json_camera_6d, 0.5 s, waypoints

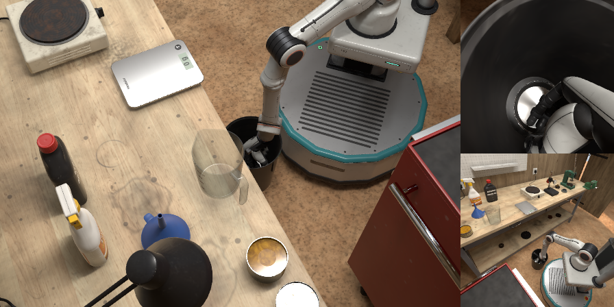R 123 72 2321, 28 80 52, -59 -29 76, 21, tips 21 39 178, 34 78 178, 9 84 180, -14 61 81, -30 59 73. Camera 2148, -1 -50 -86
{"arm": {"position": [0.123, 0.072, 2.321], "rotation": [-0.757, 0.523, -0.390, -0.588, -0.286, 0.757], "gripper": 0.021, "thumb": [0.021, 0.039, 0.178], "index": [0.034, 0.078, 0.178], "middle": [0.009, 0.084, 0.180], "ring": [-0.014, 0.061, 0.081], "little": [-0.030, 0.059, 0.073]}}

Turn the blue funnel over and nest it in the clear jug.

{"arm": {"position": [0.122, 0.014, 2.220], "rotation": [-0.757, 0.524, -0.391, -0.589, -0.285, 0.757], "gripper": 0.015, "thumb": [0.021, 0.045, 0.176], "index": [0.034, 0.077, 0.178], "middle": [0.009, 0.084, 0.179], "ring": [-0.014, 0.061, 0.081], "little": [-0.029, 0.059, 0.073]}}
